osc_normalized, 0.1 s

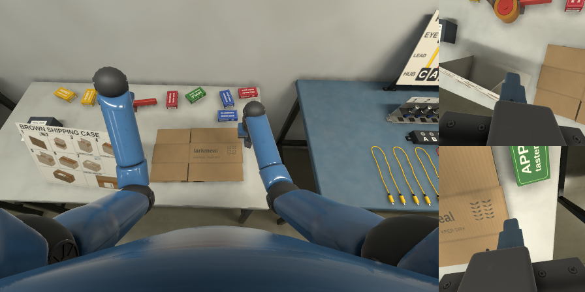R 551 -123 882, 0 0 -100, 1 -100 0, 0. L 551 350 1125, 36 36 -86, 4 -93 -37, 0. Base. Head 0 61. Camera 94 3 1679, 48 0 -88, 0 -100 0

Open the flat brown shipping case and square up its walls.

[-0.001, 0.000, -0.006, 0.000, 0.000, 0.000, 1.00, -0.001, 0.001, -0.008, 0.000, 0.000, 0.000, 0.99, 0.000, 0.000, 0.000, 0.000, 0.000]
